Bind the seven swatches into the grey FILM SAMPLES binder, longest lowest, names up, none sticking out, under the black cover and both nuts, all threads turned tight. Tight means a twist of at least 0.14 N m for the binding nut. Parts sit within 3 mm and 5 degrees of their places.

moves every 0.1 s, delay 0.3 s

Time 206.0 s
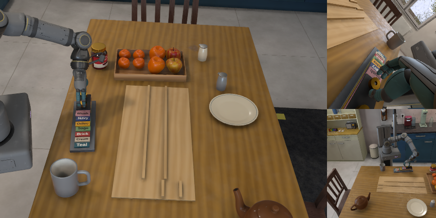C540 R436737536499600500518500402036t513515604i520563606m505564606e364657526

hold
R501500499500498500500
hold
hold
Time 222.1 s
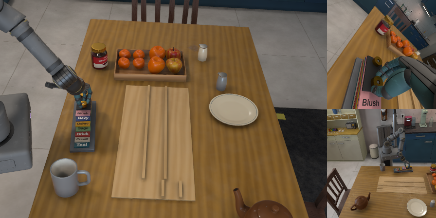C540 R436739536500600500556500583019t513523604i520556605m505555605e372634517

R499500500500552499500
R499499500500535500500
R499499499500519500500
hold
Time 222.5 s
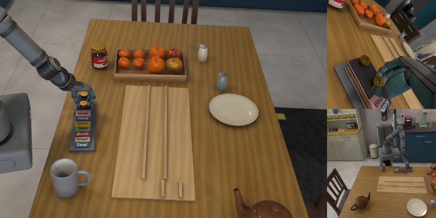C540 R436739536500600500596500527019t511523604i520555605m505556605e364632513

hold
Rt506518494i498491497
hold
Rt503509498i499495499m500495498
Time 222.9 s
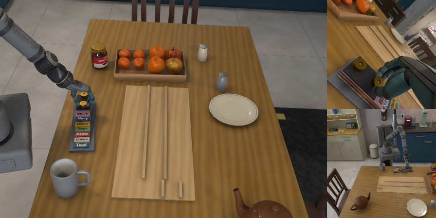C540 R436739536500600500599500510019t510524604i520555605m505556605e363632513

Rt499500500i501500500m500499500
Rt500499500i500501500m500501500
Rt500499500i500502500m500501500
Rt501499500i499502500m500502500
Rt501498500i500503500m500503500
R501500500t501497500i500503500m500503500
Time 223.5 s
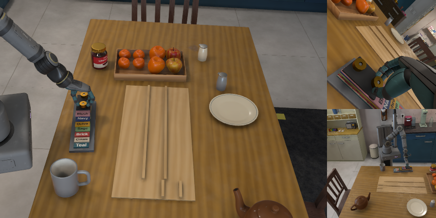C540 R436739536500600500599500511023t509522604i521557605m505558605e363632513

Rt500497500i500502500m500501500
Rt501498500
Rt502498500i500501500
Rt502499500
hold
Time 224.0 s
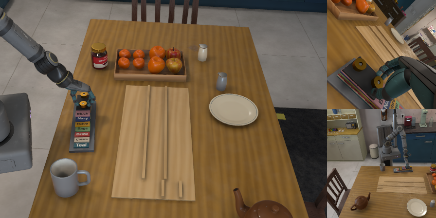C540 R436739536500600500599500510030t511518604i521560605m505561605e363632513

R501498499i499501500
R501495499
R501492499
R500490498
R500491498
hold
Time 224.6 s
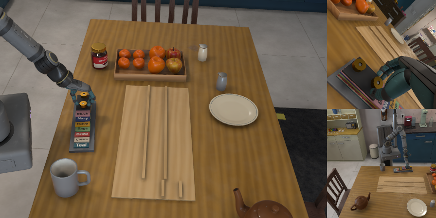C540 R436738536500600500599500511030t512518604i520561605m505561605e363631512

Rt501500500
hold
hold
Rt500505500i500495500m500494500
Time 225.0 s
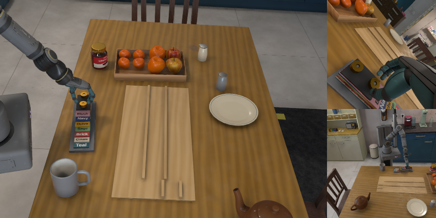C540 R436736536500600500599500511030t513518604i520561605m505561605e363629511

R501499498t500511500i500490500m500488500
Rt500511500i500489500
Rt500504500i500495500m500494499
R501500499t500503500i500496500m500498499
Rt500502499m500498499
R501501499t501512496i499494498m500493498
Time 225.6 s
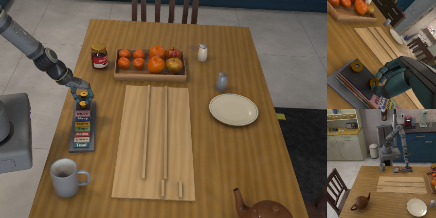C540 R436736536500600500599500510011t513527604i520552605m505550606e363629511

R501502499t500501500i500499500m500501500
R501503499t501508498i499495499m500497499
R501504499t499495502i501502501m500503501
R501506499t500502499i500499499m500498499
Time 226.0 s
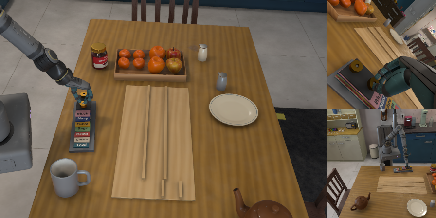C540 R436736536500600500599500511001t513533603i519548604m505546604e363630511

R501507499t499495502i501503501m500503501
R500509499
R500511500499502501500i501504501m500502501
R500512500499510501500t500501500i500501500m500499500
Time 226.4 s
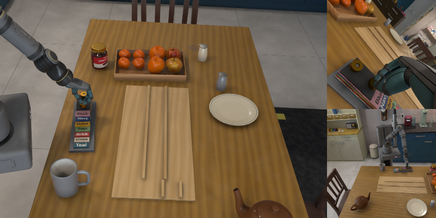C540 R436737536500600500599500510000t513533603i519546604m505547604e363630512

R501512500499520500500t500505498i500499499m500496499
R501512500499530500500t501506498i500498500e501514511
R501512499499536500500t501507498m500496499
R501511499499540500500t502508498i499497500m500496499
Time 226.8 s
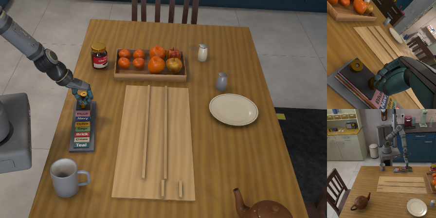C540 R436737536500600500600500505001t513534603i519546604m505548604e363631512

R500512499500541500500i499499500
R500512499500539500500t503506498i500501500m500497499
R500511498500534500500t504503499m500501500
R500511498499523500500t504501501i501502501
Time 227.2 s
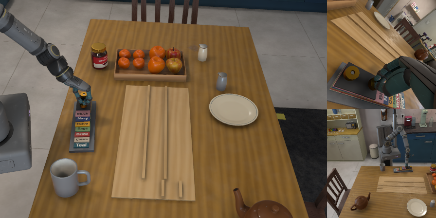C540 R436737536500600500594500465000t510534602i519544604m505546604e365634515

R500511498499513500500t505500501i501503501m500500501
Rt505502500i500502501m500498500
hold
Ri500502501
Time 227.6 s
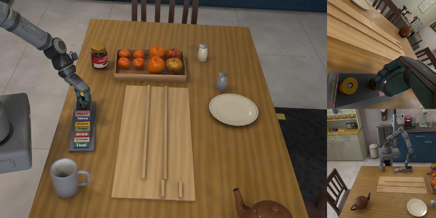C540 R436737536500600500576500435000t508536602i519543603m505547603e367637518

hold
R500508498t505501501m499498501
R500503498t505498502i501504502m500500501
R500499498t505495502i501506502m500503501
R500497498t505494502i501506502m500504501
R501496499t505493503i501507502m500504502
